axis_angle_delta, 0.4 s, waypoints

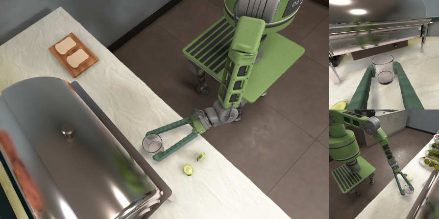R 192 -840 47, -36 -89 -27, -93 38 0, 77. Camera 507 -902 927, -41 21 -89, 66 74 -14

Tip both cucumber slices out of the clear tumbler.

position: 0.0 0.0 0.1; rotation: -0.10 0.84 0.54 0.1; gripper: 9.8
